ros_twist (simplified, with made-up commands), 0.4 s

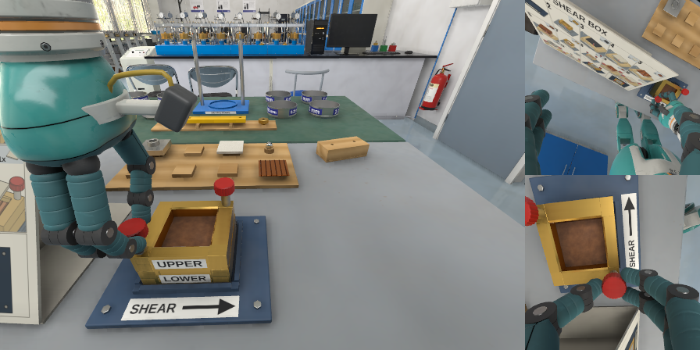R 385 12 98, 0 0 -100, -90 44 -1, 17, tips 0 -18 145, 12 17 147, -12 17 146. L 504 206 425, 0 0 -100, 0 -100 0, 126, tips 0 75 145, 12 -74 147, -12 -74 147. Base. Head -25 33. Camera 189 -38 258, 76 -35 -54, -42 -91 0

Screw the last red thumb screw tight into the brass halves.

right_twist: {linear: {x: -0.003, y: -0.003, z: 0.000}, angular: {x: 0.00, y: 0.00, z: -2.07}}
right_gripper: {position: 0.002}
right_thumb: {thumb_x: 0.000, thumb_y: 0.002, thumb_z: 0.000}
right_index: {index_x: 0.000, index_y: 0.000, index_z: 0.000}
right_middle: {middle_x: 0.000, middle_y: -0.003, middle_z: -0.001}
left_twist: {linear: {x: 0.000, y: 0.000, z: 0.000}, angular: {x: 0.00, y: 0.00, z: 0.00}}
left_gripper: {position: 0.126}
left_thumb: {thumb_x: 0.000, thumb_y: 0.000, thumb_z: 0.000}
left_index: {index_x: 0.000, index_y: 0.000, index_z: 0.000}
left_middle: {middle_x: 0.000, middle_y: 0.000, middle_z: 0.000}
cmd_vel: {linear: {x: 0.000, y: 0.000}, angular: {z: 0.000}}
head: {pan: 0.00, tilt: 0.00}
